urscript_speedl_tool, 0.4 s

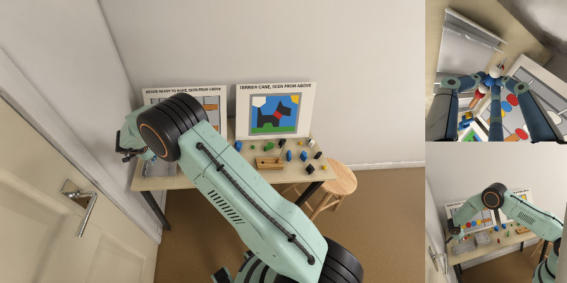R -275 674 521, 5 86 50, -4 -50 86, 10, tips 0 -28 146, 6 2 147, -5 2 147. Base. Camera 1519, 0 75 66, 100 0 0

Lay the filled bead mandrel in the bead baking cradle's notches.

speedl(in_tool([0.013, -0.004, 0.002, 0.01, 0.02, -0.02]), a=5)
rq_move(224)
set_thumb([0.000, 0.000, 0.000])
set_index([0.000, 0.000, 0.000])
set_middle([0.000, 0.000, 0.000])
set_base([0.000, 0.000, 0.000])
